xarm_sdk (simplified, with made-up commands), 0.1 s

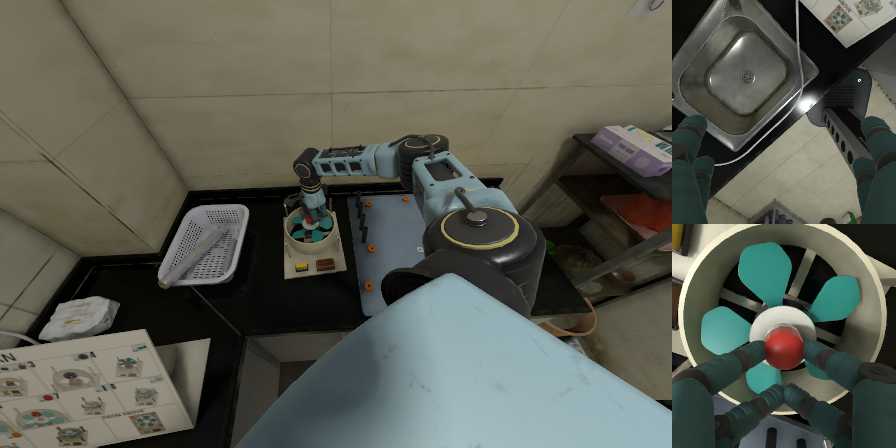R 507 -393 105, 0 0 -100, 96 -27 0, 21, tips 19 -18 130, 19 19 131, -19 5 126, -19 -5 126. L 231 392 441, 0 0 -100, 0 -100 0, 112, tips 19 66 131, 19 -66 131, -19 -66 131, -19 66 131. Base. Head -48 51. Camera 104 -56 711, 42 -46 -78, -74 -67 0
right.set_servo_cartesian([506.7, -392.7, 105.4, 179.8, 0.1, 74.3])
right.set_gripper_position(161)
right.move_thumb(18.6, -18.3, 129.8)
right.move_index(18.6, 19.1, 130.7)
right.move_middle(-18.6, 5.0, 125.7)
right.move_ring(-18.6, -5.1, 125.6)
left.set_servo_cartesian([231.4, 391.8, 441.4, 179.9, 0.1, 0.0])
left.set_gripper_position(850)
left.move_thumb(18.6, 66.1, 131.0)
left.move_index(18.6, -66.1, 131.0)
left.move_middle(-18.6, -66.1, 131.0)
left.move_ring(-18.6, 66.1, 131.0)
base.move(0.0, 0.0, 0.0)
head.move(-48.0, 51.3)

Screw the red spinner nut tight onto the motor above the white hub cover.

right.set_servo_cartesian([497.0, -386.5, 105.7, 180.0, 0.0, 40.3])
right.set_gripper_position(51)
right.move_thumb(18.6, 4.3, 119.3)
right.move_index(18.6, -17.4, 110.7)
right.move_middle(-18.6, -15.0, 112.5)
right.move_ring(-18.6, 14.9, 112.5)
left.set_servo_cartesian([231.1, 391.7, 441.4, 180.0, 0.1, 0.0])
base.move(0.1, 0.0, 0.0)
